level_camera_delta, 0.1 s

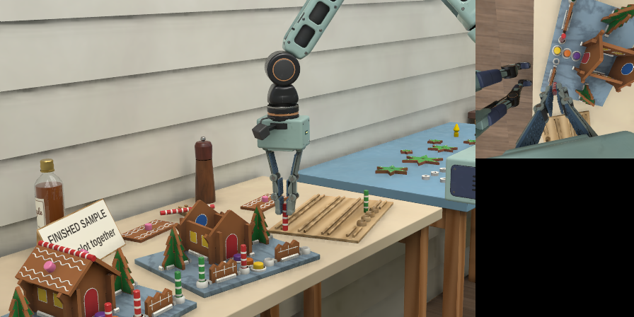R 86 424 1468, 1 100 0, -93 1 36, 10. Base. Camera 549, -1 22 98, 100 3 0

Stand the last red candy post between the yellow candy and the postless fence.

R472508465500500501497 B500500500
